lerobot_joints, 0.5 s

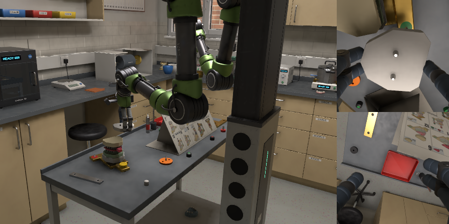R joints 32 5 133 -22 -102 -158, 388 -457 333, 0 0 -100, -42 91 0, 78, tips 0 -48 146, 12 47 147, -12 47 147. L joints -16 -14 118 13 -66 160, 416 103 147, -1 0 -100, 82 -57 -1, 74, tips 0 47 145, 12 -44 146, -12 -44 146. Torso joints 837. Base. Camera -418 1048 590, 52 -80 -29, -84 -55 2
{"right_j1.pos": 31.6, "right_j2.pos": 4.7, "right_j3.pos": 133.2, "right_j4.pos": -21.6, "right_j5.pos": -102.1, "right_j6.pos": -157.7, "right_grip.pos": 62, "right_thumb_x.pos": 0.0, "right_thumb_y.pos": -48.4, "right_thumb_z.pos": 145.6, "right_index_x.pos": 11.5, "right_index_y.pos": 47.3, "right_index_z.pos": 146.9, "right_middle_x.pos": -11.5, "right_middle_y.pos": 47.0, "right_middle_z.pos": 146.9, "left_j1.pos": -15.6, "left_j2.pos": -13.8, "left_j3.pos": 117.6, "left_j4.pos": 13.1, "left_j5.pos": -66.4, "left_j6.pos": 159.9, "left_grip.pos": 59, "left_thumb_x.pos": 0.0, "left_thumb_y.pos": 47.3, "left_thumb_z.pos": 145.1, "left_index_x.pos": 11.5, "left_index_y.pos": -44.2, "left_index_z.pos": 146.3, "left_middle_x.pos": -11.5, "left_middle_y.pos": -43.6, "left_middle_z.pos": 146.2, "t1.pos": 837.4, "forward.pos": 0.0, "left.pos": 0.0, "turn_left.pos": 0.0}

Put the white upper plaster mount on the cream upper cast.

{"right_j1.pos": 31.5, "right_j2.pos": 4.7, "right_j3.pos": 133.0, "right_j4.pos": -21.7, "right_j5.pos": -102.0, "right_j6.pos": -157.6, "right_grip.pos": 63, "right_thumb_x.pos": 0.0, "right_thumb_y.pos": -48.8, "right_thumb_z.pos": 145.5, "right_index_x.pos": 11.5, "right_index_y.pos": 47.9, "right_index_z.pos": 146.9, "right_middle_x.pos": -11.5, "right_middle_y.pos": 47.3, "right_middle_z.pos": 146.9, "left_j1.pos": -4.5, "left_j2.pos": -19.4, "left_j3.pos": 124.7, "left_j4.pos": 8.9, "left_j5.pos": -67.6, "left_j6.pos": 166.1, "left_grip.pos": 47, "left_thumb_x.pos": 0.0, "left_thumb_y.pos": 36.9, "left_thumb_z.pos": 144.6, "left_index_x.pos": 11.5, "left_index_y.pos": -36.4, "left_index_z.pos": 145.7, "left_middle_x.pos": -11.5, "left_middle_y.pos": -34.7, "left_middle_z.pos": 145.4, "t1.pos": 837.4, "forward.pos": 0.0, "left.pos": 0.0, "turn_left.pos": 0.0}
